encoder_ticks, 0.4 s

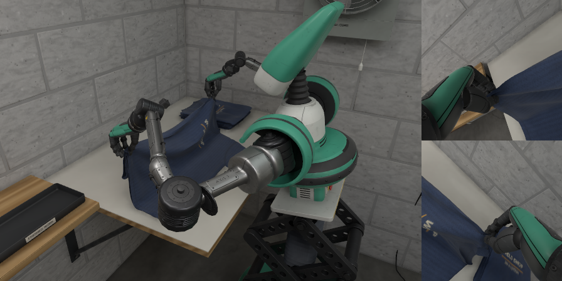R joints 46 71 -16 110 71 -74 16, 538 -348 1011, 10 1 -100, 98 18 10, 0, tips 18 38 124, 23 53 126, 8 52 126, -13 47 122, -27 49 110. L joints 81 69 -57 119 62 -75 48, 541 249 1014, 11 -4 -99, -99 0 -11, 0, tips 16 -38 124, 21 -54 126, 4 -53 125, -13 -47 122, -27 -49 110. Torso joints 208. Base. Camera -142 969 1563, 41 -78 -47, -89 -47 1
2576,2861,1863,3305,2855,1203,2227,0,18,38,124,23,53,126,8,52,126,-13,47,122,-27,49,110,2974,2836,1401,3401,2750,1189,2593,0,16,-38,124,21,-54,126,4,-53,125,-13,-47,122,-27,-49,110,208,0,0,2048

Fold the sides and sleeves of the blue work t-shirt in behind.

2494,3009,1945,3382,2956,1258,2286,0,21,77,102,18,27,114,5,39,118,-13,47,122,-27,49,110,2998,2888,1443,3475,2804,1147,2612,0,21,-78,101,19,-29,114,5,-42,120,-13,-47,122,-28,-49,110,208,0,0,2048
